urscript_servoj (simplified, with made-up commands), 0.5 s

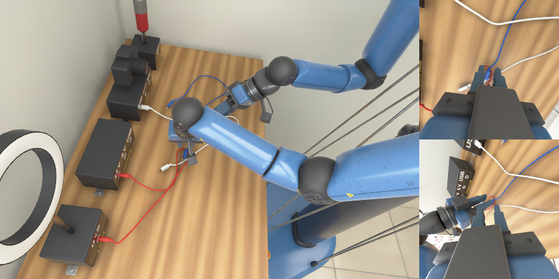R joints -21 -19 125 -2 -61 68, 447 -80 136, 67 23 -71, -47 -60 -64, 24. L joints -23 19 77 13 -89 -60, 525 -25 51, 3 -26 -97, -99 -12 0, 24. Torso joints 793. Base. Camera 482 405 731, -4 -56 -83, -99 -10 11
right: servoj([-0.3725, -0.3278, 2.1781, -0.0382, -1.0644, 1.1890])
right: rq_move(191)
left: servoj([-0.3956, 0.3387, 1.3479, 0.2280, -1.5580, -1.0453])
left: rq_move(191)
set_torso([0.793])
set_base([0.000, 0.000, 0.0000])

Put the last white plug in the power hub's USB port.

right: servoj([-0.0215, -0.0856, 1.9643, 0.5881, -1.3580, 0.2824])
left: servoj([-0.3885, 0.2982, 1.4303, 0.1213, -1.4983, -0.4727])
set_base([0.000, 0.000, 0.0001])
